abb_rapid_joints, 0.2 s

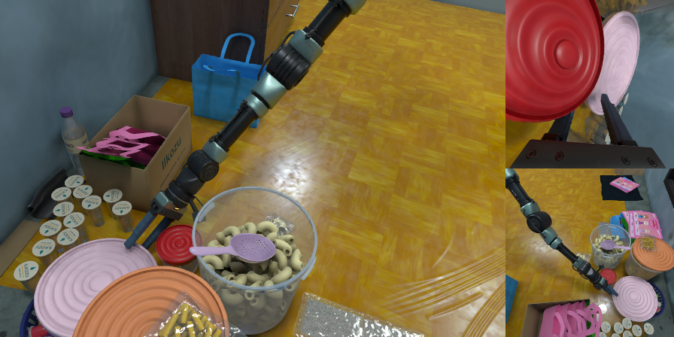R joints 6 36 -48 25 36 -3 86, 661 111 65, 75 23 -62, 59 18 79, 44. Torso joints 20. Camera 656 654 800, -33 -65 -69, -91 40 7
MoveAbsJ [5.7,35.6,-48.1,24.9,35.9,-3.1,86.0], vmax, fine, tool0;
g_MoveTo 43.6;
Set_torso [20.3];

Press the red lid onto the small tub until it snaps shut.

MoveAbsJ [5.8,35.6,-48.2,25.0,36.0,-3.3,86.0], vmax, fine, tool0;
